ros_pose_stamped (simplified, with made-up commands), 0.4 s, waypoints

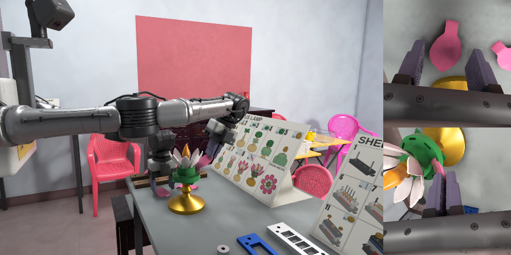R 656 -235 955, -40 13 -91, 92 5 -39, 4. L 519 -109 809, -1 0 -100, 100 5 -1, 58. Base. Camera 302 -934 1178, 37 91 -17, 93 -38 0
right_pose: {position: {x: 0.6562, y: -0.2351, z: 0.9550}, orientation: {x: -0.682, y: -0.700, z: 0.093, w: 0.192}}
right_gripper: {position: 0.0039}
left_pose: {position: {x: 0.5190, y: -0.1091, z: 0.8089}, orientation: {x: -0.690, y: -0.723, z: 0.002, w: 0.001}}
left_gripper: {position: 0.0580}
base: {forward: 0.0000, left: 0.0000, turn_left: 0.000}

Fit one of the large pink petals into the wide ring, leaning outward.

right_pose: {position: {x: 0.6556, y: -0.2372, z: 0.9507}, orientation: {x: -0.684, y: -0.699, z: 0.097, w: 0.187}}
right_gripper: {position: 0.0000}
left_pose: {position: {x: 0.5188, y: -0.1099, z: 0.7929}, orientation: {x: -0.691, y: -0.723, z: 0.002, w: 0.001}}
base: {forward: 0.0000, left: -0.0002, turn_left: 0.000}
